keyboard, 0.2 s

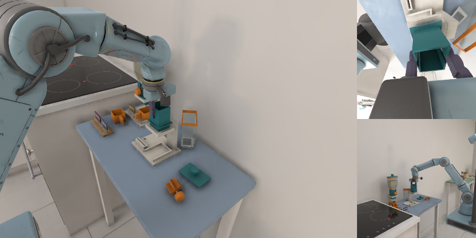R -63 363 595, 0 100 0, 77 0 64, 48. Base. Camera 564, 3 55 84, 100 -6 0

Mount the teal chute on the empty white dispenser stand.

> f11 x10
